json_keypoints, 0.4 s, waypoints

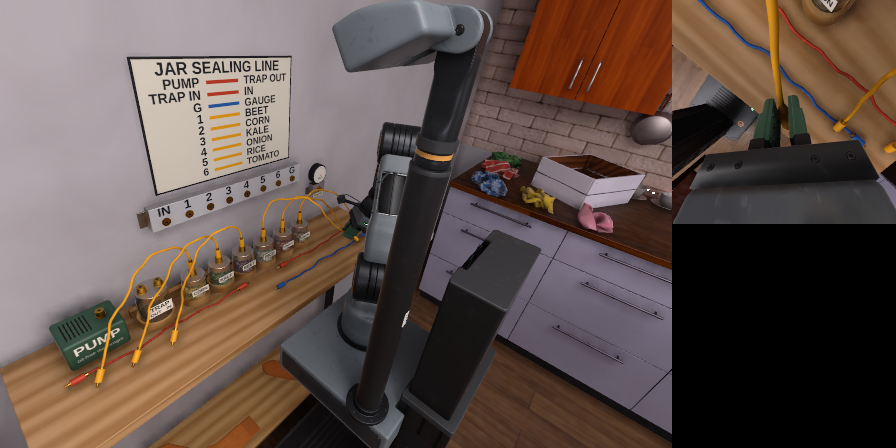R 345 -269 111, 38 34 -86, 76 -65 8, 14. Base. Camera -214 551 757, 51 -68 -53, -76 -65 10
{"arm": {"points": [299.8, -309.1, 214.7, 332.5, -257.9, 109.8, 357.9, -279.8, 112.5]}, "base": [0.0, 0.0, 0.000]}

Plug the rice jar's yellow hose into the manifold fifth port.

{"arm": {"points": [300.4, -281.7, 289.5, 323.2, -237.9, 179.7, 342.4, -243.0, 183.5]}, "base": [0.1, 0.0, 0.000]}
